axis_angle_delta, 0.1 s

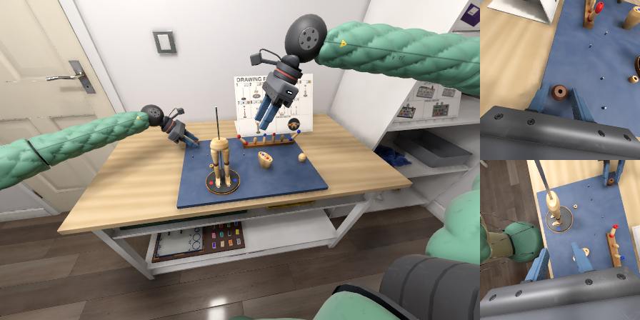R 548 -215 259, 5 40 -92, 99 -13 0, 44. L 836 -14 35, -10 -70 -71, -99 14 0, 42. Camera 143 -27 485, 73 -22 -65, -29 -96 0

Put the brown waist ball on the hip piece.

right position: 0.0 0.0 0.0; rotation: -0.96 -0.26 -0.12 0.1
left position: 0.0 0.0 0.1; rotation: 0.61 0.78 -0.16 0.1; gripper: 0.0
